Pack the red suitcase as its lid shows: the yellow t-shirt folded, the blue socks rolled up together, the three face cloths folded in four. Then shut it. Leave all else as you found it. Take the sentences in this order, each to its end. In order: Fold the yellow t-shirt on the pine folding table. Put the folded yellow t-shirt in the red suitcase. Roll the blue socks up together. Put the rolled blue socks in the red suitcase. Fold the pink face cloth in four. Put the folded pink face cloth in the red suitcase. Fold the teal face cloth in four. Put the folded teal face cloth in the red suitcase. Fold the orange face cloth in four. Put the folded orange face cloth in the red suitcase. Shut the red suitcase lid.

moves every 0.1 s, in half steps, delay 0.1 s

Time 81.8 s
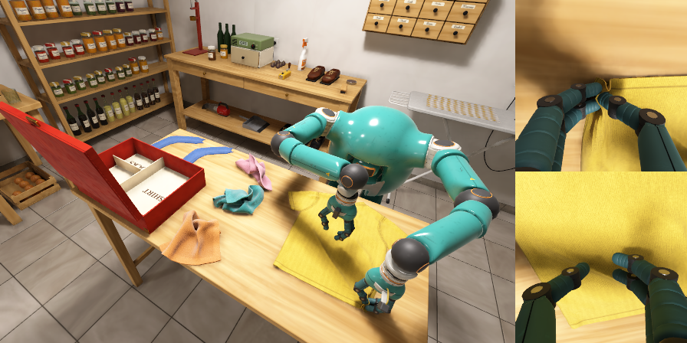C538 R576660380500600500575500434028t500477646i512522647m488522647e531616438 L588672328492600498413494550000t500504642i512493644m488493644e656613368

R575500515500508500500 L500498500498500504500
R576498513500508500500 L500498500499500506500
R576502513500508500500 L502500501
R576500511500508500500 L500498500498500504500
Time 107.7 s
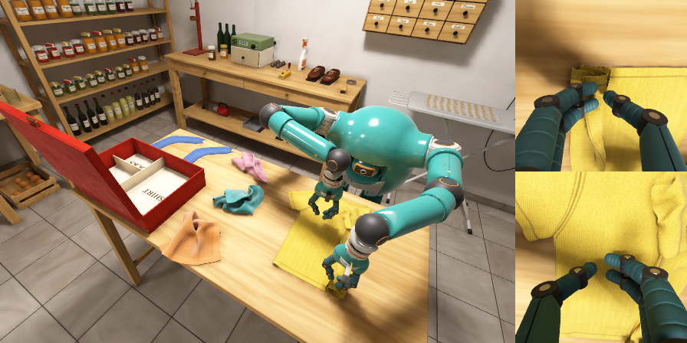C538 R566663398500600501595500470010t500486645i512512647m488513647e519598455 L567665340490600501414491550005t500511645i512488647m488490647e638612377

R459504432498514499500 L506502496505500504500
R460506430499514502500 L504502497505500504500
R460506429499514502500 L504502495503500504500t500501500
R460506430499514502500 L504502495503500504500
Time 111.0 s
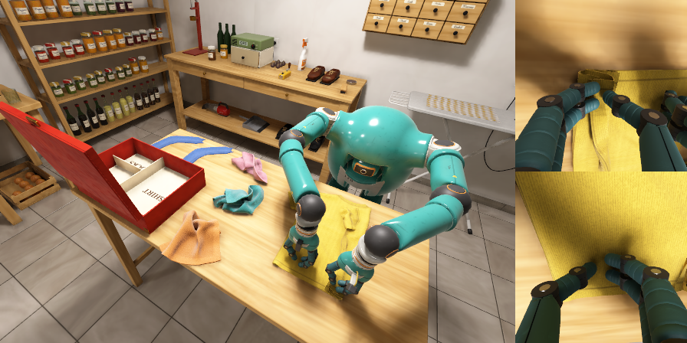C538 R543674360501600499587499450010t500486645i512513646m488513646e536612434 L569669339484599506414483549003t500510645i512490647m488491647e643615373

L498504499
L498504499
hold
L500504500
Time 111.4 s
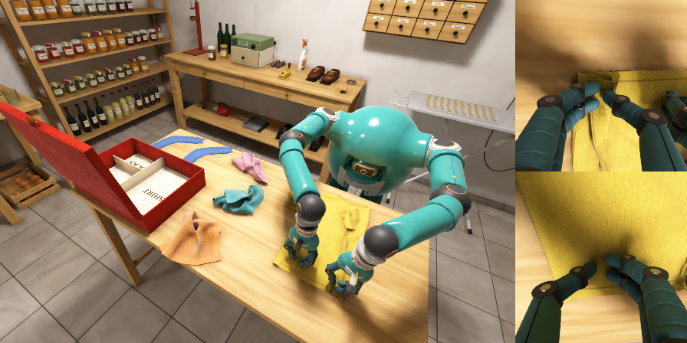C538 R543674360501600499587499450010t500486646i512513647m488513647e536612434 L569670339484599506414483549003t500510645i512490647m488491647e643615373

Ri500502500 L498504499
hold
hold
hold
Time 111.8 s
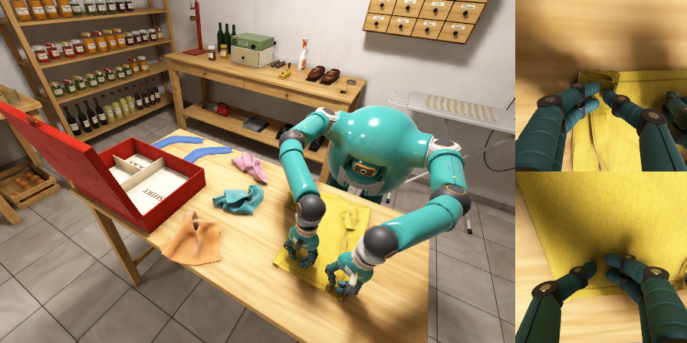C538 R543674360501600499587499450010t500486646i512513646m488513647e536612434 L569670339484599506414483549003t500511645i512491647m488491647e643616373

Lm500499500
L501504498
L504504495
L508504493
L511504492
Ri500500501 L512504492499500497500
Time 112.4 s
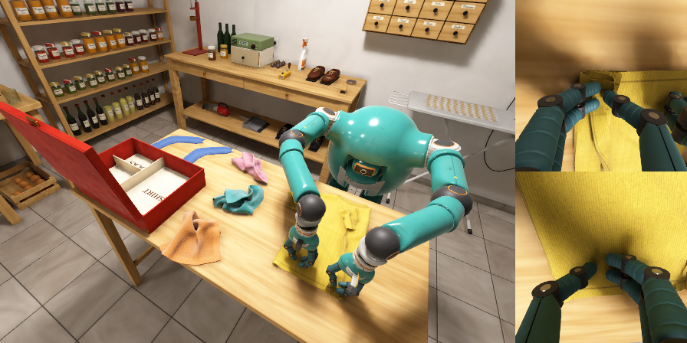C538 R543674360501600499587499450010t500486646i512514646m488513647e536612434 L571670338484599506414483549002t500511645i512492646m488491646e644616373

L513504491
L513506491
Rt500499500 L513506491501500498500i500498500
Rm500501500 L513504491i500497501m500498501
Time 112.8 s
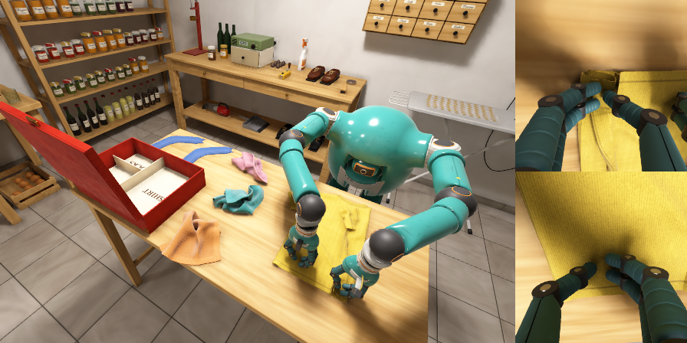C538 R543674360501600499587499450010t500486646i512513647m488513647e536612434 L573670337485599505414485549001t500511645i512492646m488492646e645616372

L513506491499500497500
Ri500501500 L515506492i500496502m500497502
L515506492499500497500m500496502
L515506492i500496502
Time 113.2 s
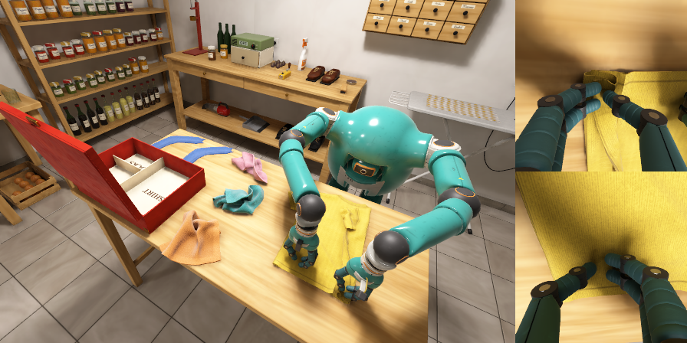C538 R543674360501600499587498450010t500486645i512513647m488513646e536612434 L576671335486599505414486549002t500511645i512492646m488492646e647615371

Rm500500501 L513506491m500495502
L514506489499500497500i500496501
L514506489i500496501m500495502
L515506492499500497500m500495502
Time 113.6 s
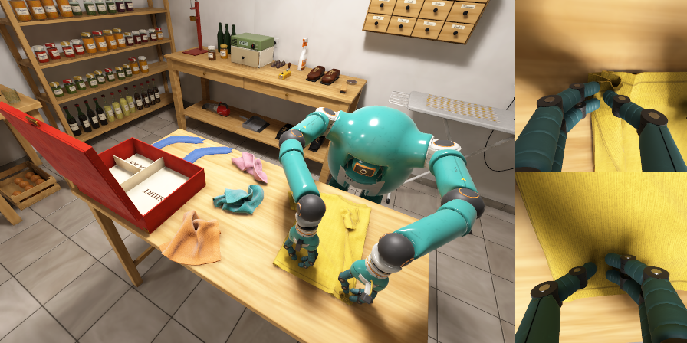C538 R543674360501600499587498450010t500486645i512513646m488513647e536612434 L579671334488599504414487549004t500511645i512488647m488491646e650615370

Rt500500501 L515506492i500501500m500495502
L516506490499500497500t500499500i500502499
L514506489
L511506492m500499500
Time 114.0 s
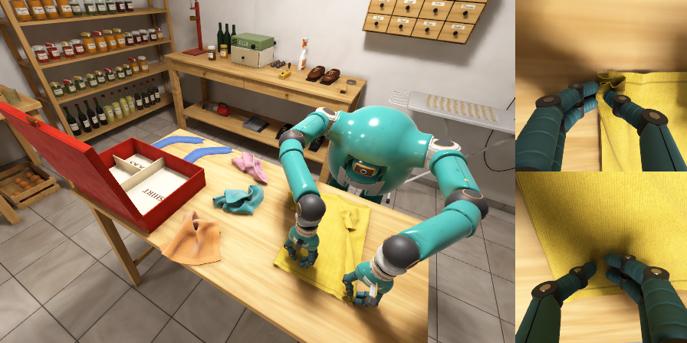C538 R543674360501600499587499450010t500486646i512513646m488513647e536612434 L581671332489599504414488550006t500512646i512489647m488488648e651615369

L510506493501500498500t500498500i500501500m500502499
L507506494
Lt500497499m500502499
hold
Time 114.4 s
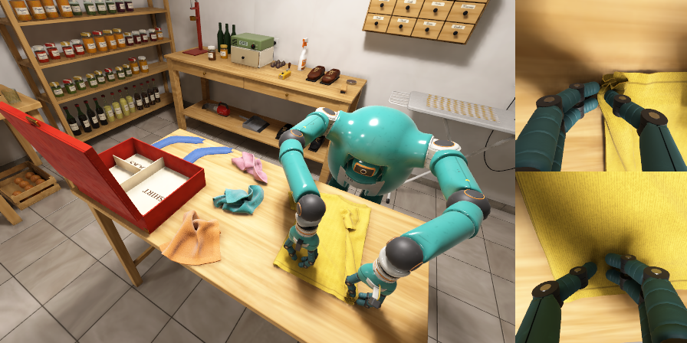C538 R543674360501600499587499450010t500486646i512513647m488513647e536612434 L583671332489599504414488550005t500512646i512490647m488490647e652615369

Rm500500499 Lt500496499
hold
Lt500497499
Rt500499500 Lt500497499
L502506496499500497500
L504504495
L505504494499500497500
Rm500500501 L508506493497500496500t500498499
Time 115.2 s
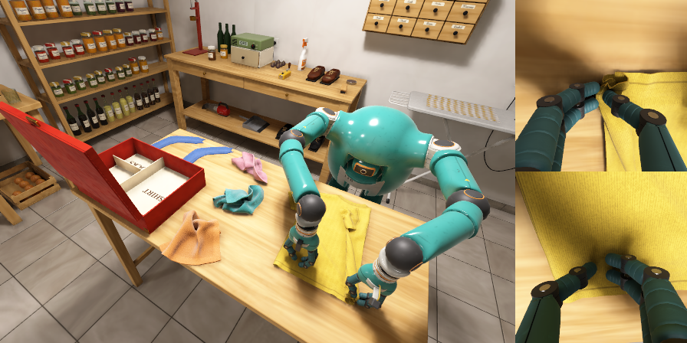C538 R543674360501600499587499450010t500486645i512513646m488513646e536612434 L583671331490599504414489550003t500510645i512490647m488490647e652615369

Ri500500501 L510504493498500495500
L512504492498498495500
L510506493498500495500
L510504493498500495500t500499500
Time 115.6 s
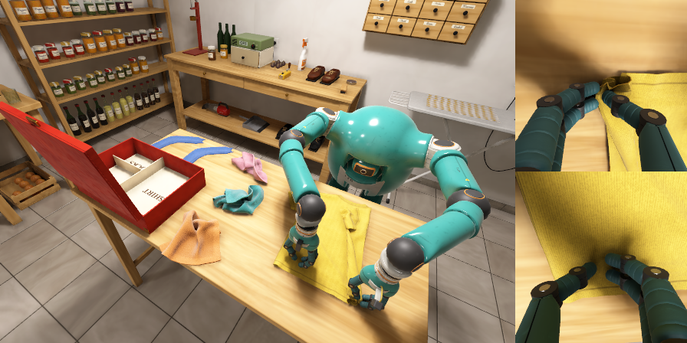C538 R543674360501600499587499450010t500486645i512513647m488513647e536612434 L585671330492600503413492549003t500510645i512490647m488490647e652615369

L511504492498500495500
L512506492498500495500
Ri500501500 L512506492498500495500t500499499
L511504492498498495500
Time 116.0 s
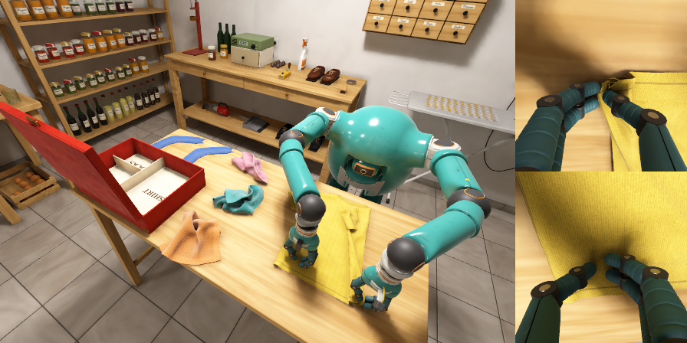C538 R543674359501600499587498450010t500486645i512513647m488513647e536612434 L587671329495600501413495550003t500510645i512490647m488490647e652615369

L511504492498498495500
L511504492498500495500
Rt500500501 L511502492498500495500
L510502493498500495500t500500501
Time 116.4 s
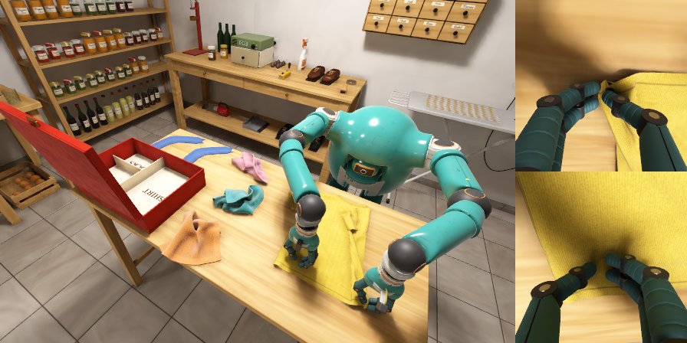C538 R543674360501600499587498450010t500486645i512513647m488513647e536612434 L589672328499600500413499549003t500510645i512490647m488490647e652614369

L509502495497500496500
L510502493497500496500
L510504493498500495500t500501501
L507504494
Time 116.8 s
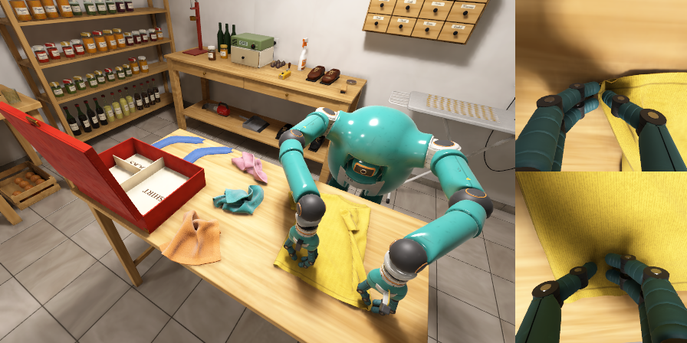C538 R543674360501600499587499450010t500486646i512513647m488513647e536612434 L592671327502600498413503549003t500510645i512490647m488490647e653614369

Rm500501500 L504504495499500497500
L504504495
Rt500499500
hold
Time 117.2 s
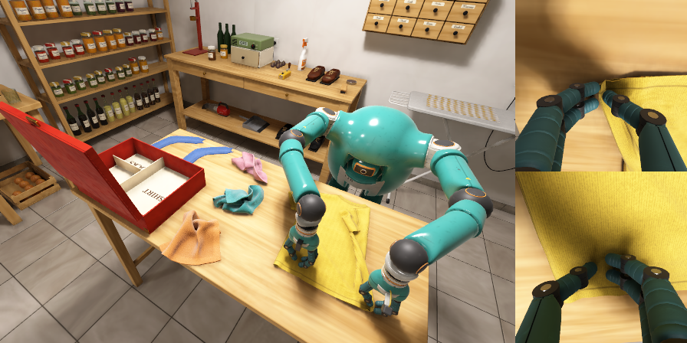C538 R543674360501600499587499450010t500486646i512513647m488513647e536612434 L593671326503600498413504549003t500510646i512490647m488490647e653614369

hold
Rt500499501 Lt500496500i500503500m500503500
Lt500494500i500505500m500505500
Li500505500m500505500
Lt500494500i500506500m500505500
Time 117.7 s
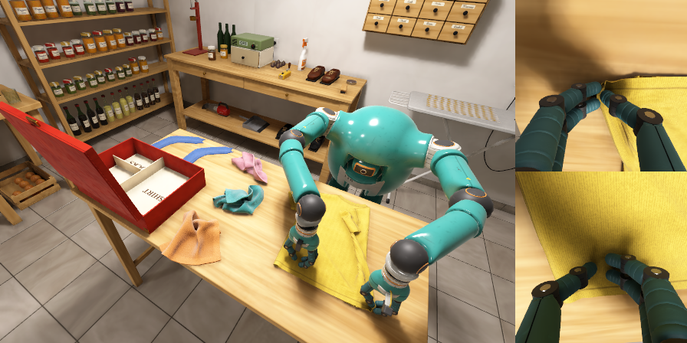C538 R543674360501600499587499450010t500486646i512513647m488513647e536612434 L593671326503600498413504549000t500507646i512492647m488493647e653614369

Rt500498500 Lt500499499i500507499m500506499
Lt500497499i500505499m500504499
Lt500487494i500510495m500509496
Lt500477488i500517491m500516492
Rt500499501 Lt500471481i500524486m500522487
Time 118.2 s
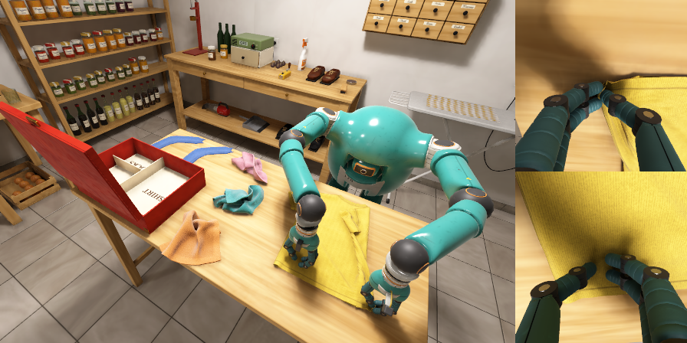C538 R543674360501600499587499450010t500486645i512513646m488513646e536612434 L593671326503600498413504549000t500506646i512494648m488495647e653614369

Lt500472482
Ri500501501
R498512499 Li500523487
hold
hold
L498504499
Rt500499501
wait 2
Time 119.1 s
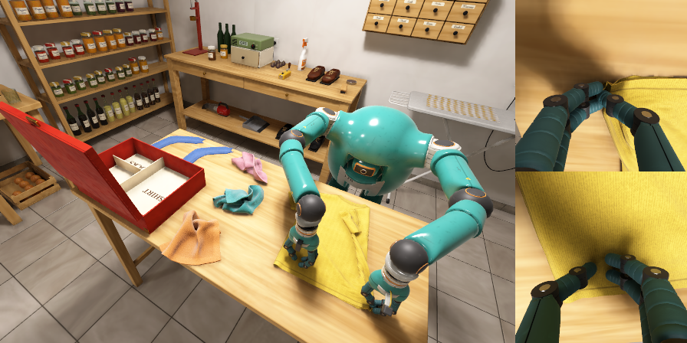C538 R543674360501600499587499450010t500486645i512513647m488513646e536612434 L593671326504600498413504549000t500504645i512494648m488496646e653614369

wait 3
L498496499502500501500
Rm500500501 L498488499
Rt500498501 L498480499503502504500
R500510500i500502500 L496476500504502506500
L493474501500500504500
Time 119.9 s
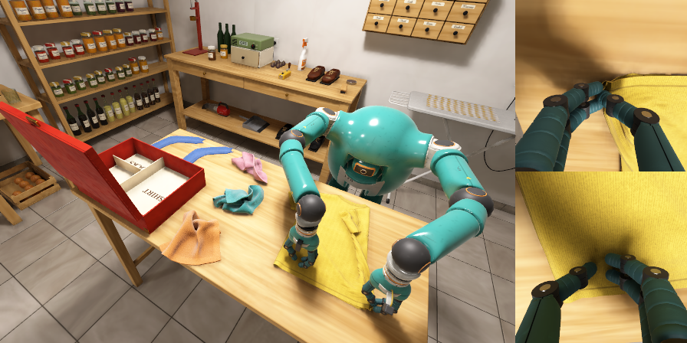C538 R543674359501600499587499450010t500486646i512513647m488513647e537612434 L593669326502600499413503550000t500503645i512494648m488496646e653613369

Rm500501500 L489476504497500501500
L486476507496500500500
L483478508494500499500t500474483
L486484507
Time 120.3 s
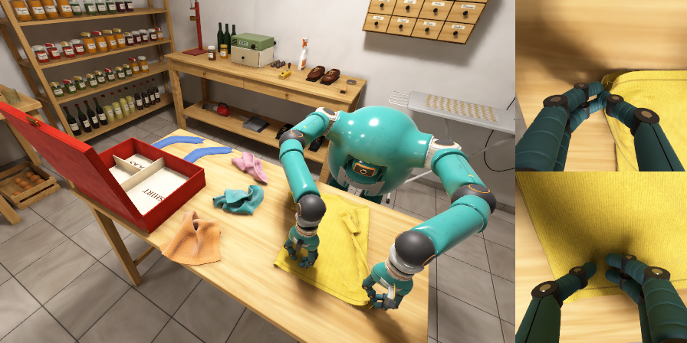C538 R543674359501600499587499450010t500486646i512514646m488513647e536612434 L591664327500600498413501550000t500503645i512494648m488496646e653610369

Ri500500501 L489490506497500501500
hold
L498498499
hold
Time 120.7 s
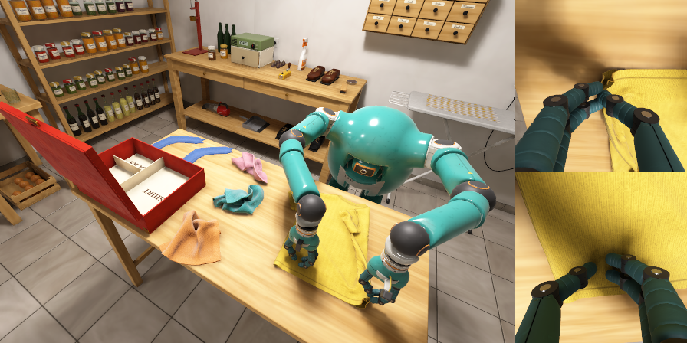C538 R543674359501600499587499450010t500486646i512513647m488513647e536612434 L589661329500600495413502549000t500503645i512494648m488496646e652608370

Rm500501500
hold
Rt500499501
L498502499
Ri500501500
L499502497
Rt500499500
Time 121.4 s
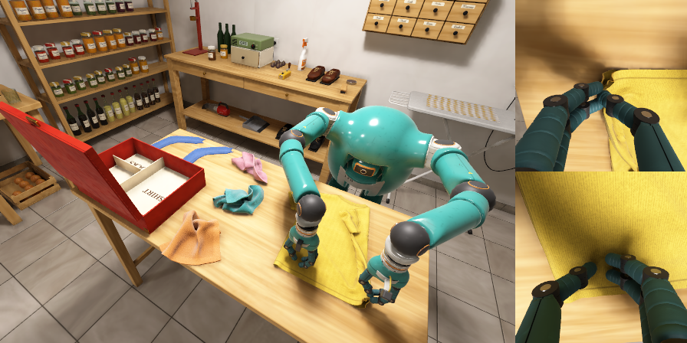C538 R543674359501600499587499450010t500486646i512513647m488513646e536612434 L588661329500600495413502549000t500503645i512494648m488496646e652608370

hold
Ri500500499
Rm500501501 L497498501498500499500
L491494505496500498500
Ri500500501 L483488508495500497500
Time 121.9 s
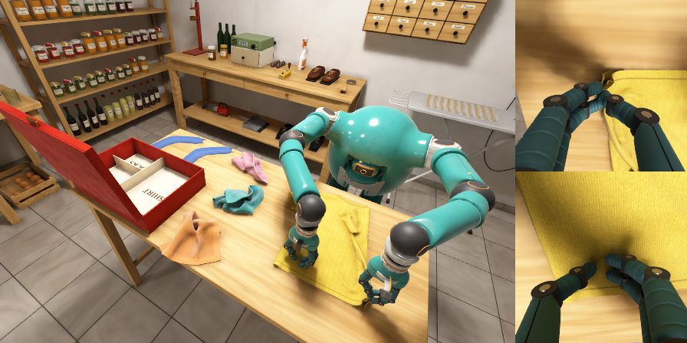C538 R543674359501600499587499450010t500486645i512513646m488513646e536612434 L588661328500600495413503549000t500503645i512494648m488496646e652608370

L477486511493500497500
L474488512490500498500
L474492514490500498500
Rt500499501 L474498512491500496500
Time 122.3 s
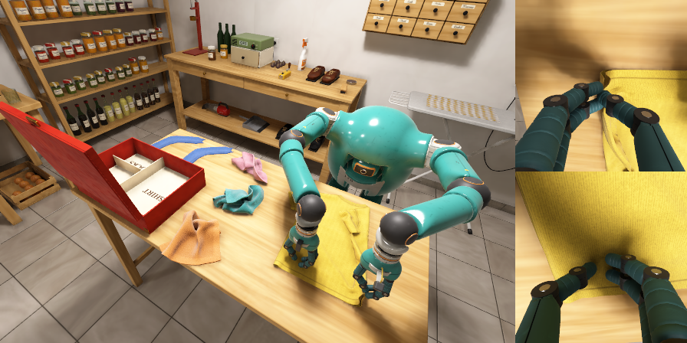C538 R543674359501600499587499450010t500486645i512513647m488513647e536612434 L583658331502599488413508549000t500503645i512494648m488496646e648606373

L474504514491500496500
L474510514491500496500
L472514513490502498500
L472516513490500498500
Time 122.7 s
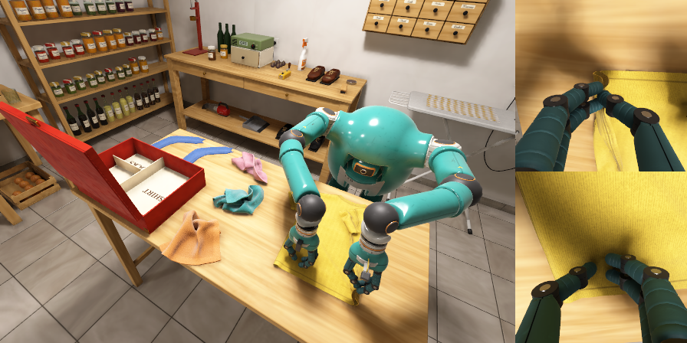C538 R543674359501600499587499450010t500486646i512513647m488513647e536612434 L579658334505598482413513548000t500503645i512494648m488496646e644606375

L476518513491500496500
L479520512493500497500
L480520510495500497500
L482524509494500499500
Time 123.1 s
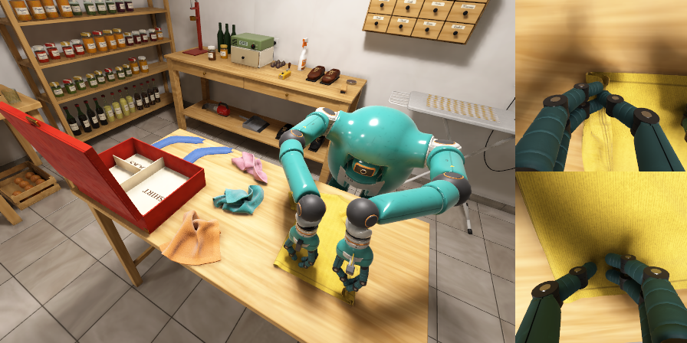C538 R543674359501600499587499450010t500486646i512513647m488513647e536612434 L573662336507597476414518547000t500503645i512494648m488496646e639607377

L482526509492500498500
L486526507
Rm500502500 L489520506496500498500
L494514504
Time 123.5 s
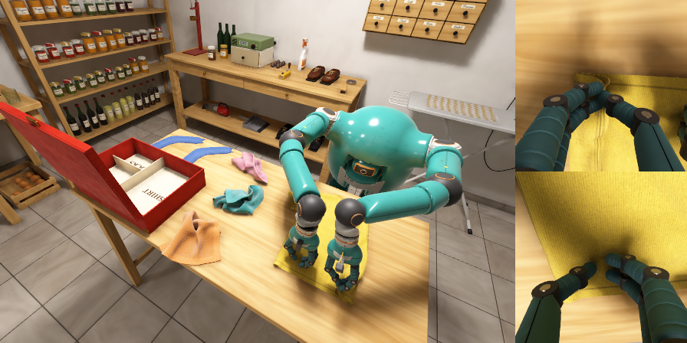C538 R543674359501600499587499450010t500486646i512513647m488513647e536612434 L570667338508595471414522546000t500503645i512494648m488496646e636610379

hold
Ri500499500m500501500
hold
hold
L493504497
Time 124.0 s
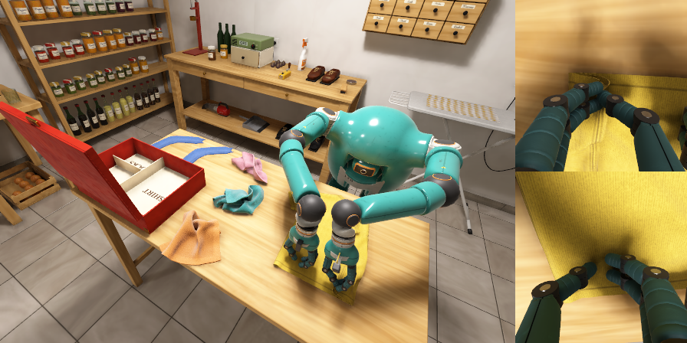C538 R543674359501600499587499450010t500486646i512513647m488514646e536612434 L569668339509595470414522546000t500503645i512494648m488496646e635610379

L489506495
Rm500500501 L491506496
Ri500501500
hold
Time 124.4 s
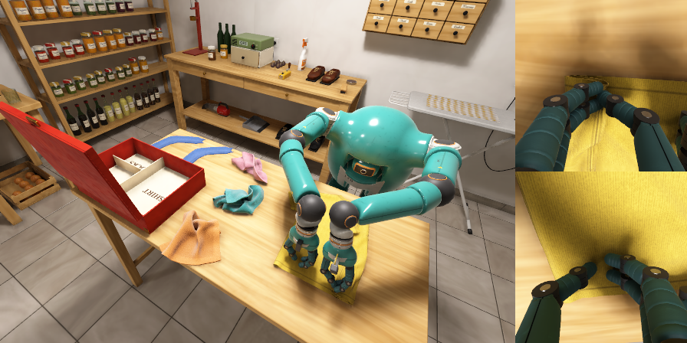C538 R543674359501600499587499450010t500486646i512512647m488514646e536612434 L568669338509595470414522546000t500503645i512494648m488496646e633611380

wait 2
Lt500477485i500520488m500518490
Lt500491493i500509494m500506495
Lt500507499i500495498m500493499
Lt500514501i500490500m500488501
Lt500515502i500489500m500487502
